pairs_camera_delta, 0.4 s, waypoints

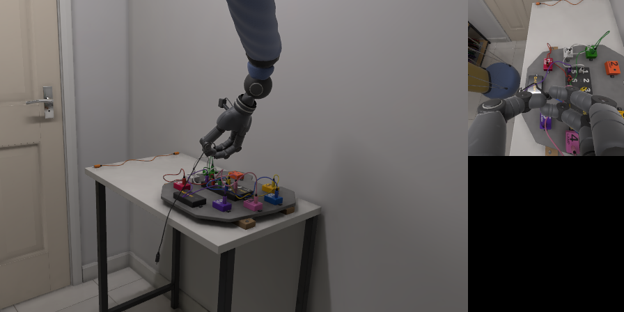R -61 -4 1253, -48 72 51, 72 -1 70, 0, tips 0 -10 158, 15 13 160, -15 2 156. Base. Camera 1335, 6 -96 -27

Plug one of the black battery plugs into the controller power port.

position x=+61 y=+54 z=+50 rotation rx=-4.3 ry=+8.1 rz=+5.6 thumb thumb_x=+0 thumb_y=+9 thumb_z=-4 index index_x=+0 index_y=-20 index_z=-14 middle middle_x=+0 middle_y=-3 middle_z=-3 | base forward=+0 left=+0 turn_left=+0.0
